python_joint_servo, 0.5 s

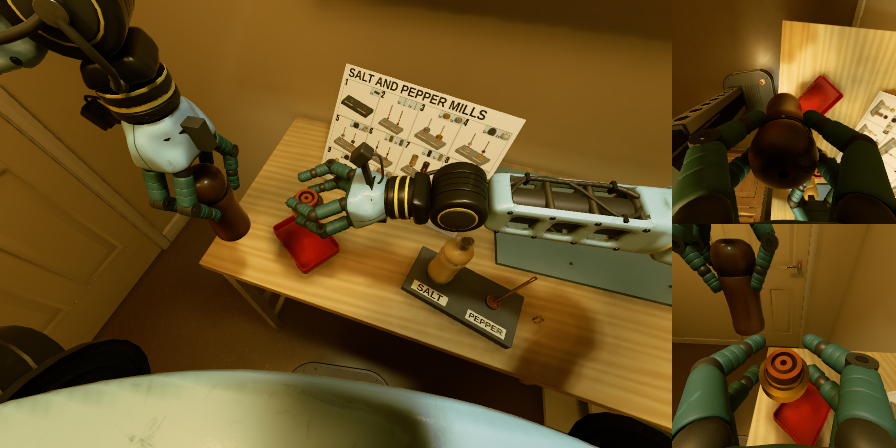R joints 83 46 -97 127 78 -12 91, 376 94 272, 12 94 -31, 99 -13 0, 36, tips 19 -26 131, 19 26 131, -19 31 132, -19 -31 132. L joints 127 67 -100 133 -63 97 59, 327 211 321, 0 -3 -100, 99 -13 1, 35, tips 19 26 131, 19 -26 131, -19 -26 131, -19 27 131. Torso joints 782. Base. Camera 123 12 608, 53 7 -85, 13 -99 0
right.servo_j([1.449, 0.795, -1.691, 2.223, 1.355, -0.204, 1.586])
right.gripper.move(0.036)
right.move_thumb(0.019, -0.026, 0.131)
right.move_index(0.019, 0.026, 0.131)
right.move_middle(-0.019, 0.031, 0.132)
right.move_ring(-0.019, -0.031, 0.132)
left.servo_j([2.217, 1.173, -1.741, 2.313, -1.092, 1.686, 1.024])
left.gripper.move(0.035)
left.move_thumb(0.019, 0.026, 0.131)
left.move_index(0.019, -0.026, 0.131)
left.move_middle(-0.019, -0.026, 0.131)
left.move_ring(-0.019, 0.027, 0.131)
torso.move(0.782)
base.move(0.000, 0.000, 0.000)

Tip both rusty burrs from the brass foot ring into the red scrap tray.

right.servo_j([1.454, 0.803, -1.695, 2.228, 1.368, -0.199, 1.573])
right.gripper.move(0.035)
right.move_thumb(0.019, -0.025, 0.130)
right.move_middle(-0.019, -0.012, 0.114)
right.move_ring(-0.019, 0.012, 0.114)
left.servo_j([2.218, 1.163, -1.739, 2.312, -1.089, 1.685, 1.031])
left.gripper.move(0.020)
left.move_thumb(0.018, 0.017, 0.129)
left.move_index(0.019, -0.011, 0.127)
left.move_middle(-0.018, -0.007, 0.125)
left.move_ring(-0.019, 0.006, 0.124)
base.move(0.009, 0.085, 0.000)
